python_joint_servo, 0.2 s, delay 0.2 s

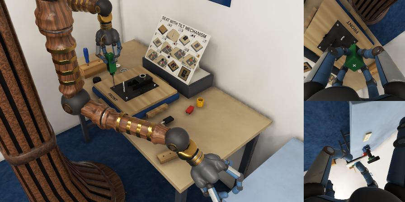R joints 75 -9 -11 101 1 -44 -15, 363 -771 942, 35 -66 -67, 49 -48 73, 21, tips 0 -20 163, 146 0 158, 0 20 163, -143 0 161. L joints 60 53 -114 129 47 -97 76, 426 130 1060, 0 0 -100, -100 -2 0, 35, tips 0 27 178, 27 0 178, 0 -28 178, -28 0 178. Torso joints 624. Base. Camera -158 -1012 1772, 47 62 -62, 79 -61 -2
right.servo_j([1.306, -0.150, -0.189, 1.764, 0.013, -0.776, -0.268])
right.gripper.move(0.021)
right.move_thumb(0.000, -0.020, 0.163)
right.move_index(0.146, 0.000, 0.158)
right.move_middle(0.000, 0.020, 0.163)
right.move_ring(-0.143, 0.000, 0.161)
left.servo_j([1.045, 0.929, -1.998, 2.258, 0.828, -1.689, 1.328])
left.gripper.move(0.035)
left.move_thumb(0.000, 0.027, 0.178)
left.move_index(0.027, 0.000, 0.178)
left.move_middle(0.000, -0.028, 0.178)
left.move_ring(-0.028, 0.000, 0.178)
torso.move(0.624)
base.move(0.000, 0.000, 0.000)

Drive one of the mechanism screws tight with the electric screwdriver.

right.servo_j([1.306, -0.150, -0.189, 1.765, 0.012, -0.777, -0.268])
right.gripper.move(0.022)
right.move_thumb(0.000, -0.021, 0.163)
right.move_middle(0.000, 0.021, 0.163)
right.move_ring(-0.147, 0.000, 0.156)
left.servo_j([1.048, 0.929, -2.004, 2.253, 0.826, -1.682, 1.324])
left.gripper.move(0.020)
left.move_thumb(0.000, 0.002, 0.163)
left.move_index(-0.008, 0.000, 0.156)
left.move_middle(-0.001, 0.008, 0.156)
left.move_ring(0.008, 0.000, 0.156)
